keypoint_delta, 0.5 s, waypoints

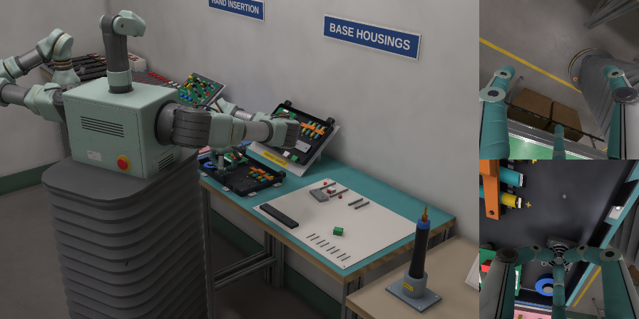R -75 911 1785, 0 100 2, -93 1 -38, 17, tips 0 -18 132, 14 9 132, -14 7 132. L -609 670 1815, 0 100 0, 100 0 9, 142, tips 0 82 147, 71 -41 147, -71 -41 147. Base. Camera 1711, -1 44 90, 100 2 0

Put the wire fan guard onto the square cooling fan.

R500489500504500501496500498t500498500i501501500m497502500 L500500500499501500499500501 B500500499
